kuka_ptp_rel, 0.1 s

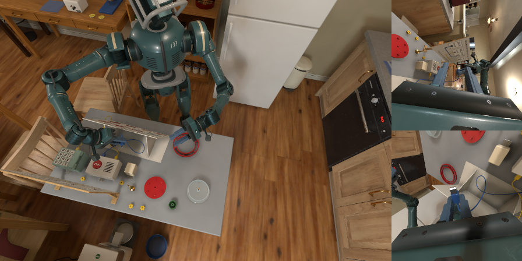R joints 101 61 -103 81 -47 82 14, 483 -289 314, -10 60 -80, 0 -80 -60, 15. L joints 50 18 -40 86 -87 49 25, 565 -52 357, 26 -95 -18, -30 -25 92, 40. Torso joints 488. Base. Camera 951 -93 1151, -45 17 -88, 28 96 4

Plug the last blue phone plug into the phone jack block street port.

R: PTP_REL {A1 0.04, A2 0.91, A3 -1.26, A4 2.21, A5 -3.77, A6 -1.38, A7 2.38}
R: GRIP(0.0)
L: PTP_REL {A1 0.63, A2 1.34, A3 -1.30, A4 0.72, A5 -1.92, A6 0.89, A7 -0.61}
